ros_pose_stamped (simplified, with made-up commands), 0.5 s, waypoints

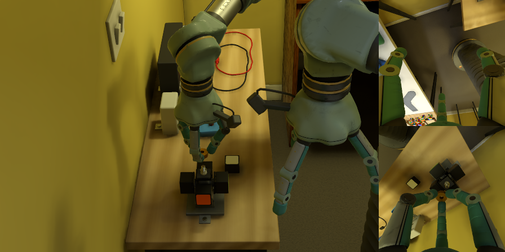R 619 -81 131, 0 0 -100, 100 7 0, 20, tips 0 -18 146, 15 8 146, -15 9 146. L 512 230 305, 0 0 -100, 0 -100 0, 142, tips 0 82 147, 71 -41 147, -71 -41 147. Camera 783 786 862, -13 -79 -60, -97 21 -7
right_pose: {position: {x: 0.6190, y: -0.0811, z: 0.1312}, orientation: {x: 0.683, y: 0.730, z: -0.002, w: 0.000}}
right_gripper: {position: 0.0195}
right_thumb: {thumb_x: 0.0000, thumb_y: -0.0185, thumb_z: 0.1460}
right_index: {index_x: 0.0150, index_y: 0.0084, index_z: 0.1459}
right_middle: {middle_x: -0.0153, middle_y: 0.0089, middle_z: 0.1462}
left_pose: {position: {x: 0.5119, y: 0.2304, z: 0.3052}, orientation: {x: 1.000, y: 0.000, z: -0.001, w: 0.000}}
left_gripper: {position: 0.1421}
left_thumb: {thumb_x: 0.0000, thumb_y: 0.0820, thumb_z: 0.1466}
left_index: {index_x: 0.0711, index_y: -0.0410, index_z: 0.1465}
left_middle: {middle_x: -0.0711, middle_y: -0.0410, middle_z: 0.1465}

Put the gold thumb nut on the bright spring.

right_pose: {position: {x: 0.6220, y: -0.0627, z: 0.1286}, orientation: {x: 0.682, y: 0.732, z: -0.001, w: 0.001}}
right_gripper: {position: 0.0048}
right_thumb: {thumb_x: 0.0000, thumb_y: -0.0129, thumb_z: 0.1439}
right_index: {index_x: 0.0081, index_y: 0.0052, index_z: 0.1429}
right_middle: {middle_x: -0.0086, middle_y: 0.0041, middle_z: 0.1430}
left_pose: {position: {x: 0.5118, y: 0.2302, z: 0.3053}, orientation: {x: 1.000, y: 0.000, z: 0.000, w: 0.000}}
